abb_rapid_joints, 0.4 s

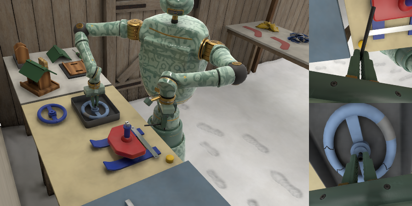R joints 90 64 -120 119 -132 72 -19, 354 -308 863, 0 0 -100, 87 -49 0, 12. L joints 105 40 -102 93 128 -101 34, 509 212 1053, 0 0 -100, -76 -65 0, 5. Torso joints 371. Base. Camera 1384 599 1788, -75 -38 -55, -50 86 8
T_ROB_R: MoveAbsJ [89.6,64.2,-120.2,119.3,-131.7,71.7,-19.0], vmax, fine, tool0;
T_ROB_R: g_MoveTo 11.6;
T_ROB_L: MoveAbsJ [105.2,40.1,-102.1,93.3,128.1,-100.6,33.9], vmax, fine, tool0;
T_ROB_L: g_MoveTo 5.2;
Set_torso [371.3];
Set_base [0.0,0.0,0.0];

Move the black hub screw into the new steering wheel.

T_ROB_R: MoveAbsJ [95.6,67.5,-118.5,119.7,-126.8,77.3,-27.0], vmax, fine, tool0;
T_ROB_R: g_MoveTo 0.0;
T_ROB_L: MoveAbsJ [105.2,40.0,-102.1,93.2,128.1,-100.6,33.9], vmax, fine, tool0;
T_ROB_L: g_MoveTo 0.0;
Set_base [0.1,0.0,0.0];
